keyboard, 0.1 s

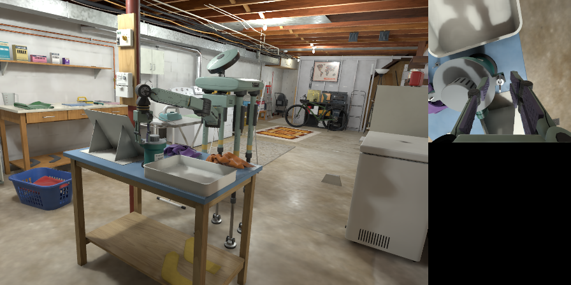R -351 315 1374, -1 100 0, -76 -1 -65, 41. Base. Camera 478, 1 22 97, 100 -5 0

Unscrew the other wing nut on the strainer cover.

> a9 r1 w2 e1
